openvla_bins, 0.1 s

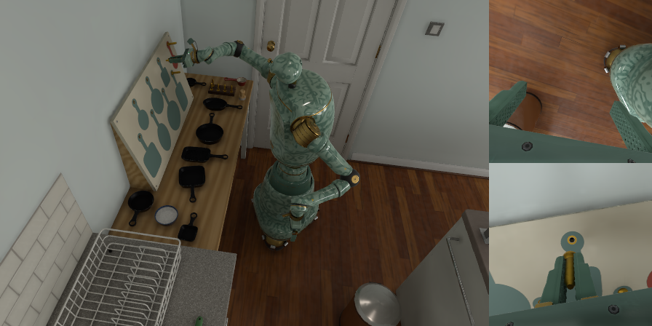R -389 -553 1857, -97 4 25, 13 -77 62, 11. L 243 339 1772, -6 67 74, 2 -74 68, 110. Base. Camera 2218, 4 -68 -73

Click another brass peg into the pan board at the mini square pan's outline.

125 127 128 128 128 128 0 128 128 128 128 128 128 255 128 128 128
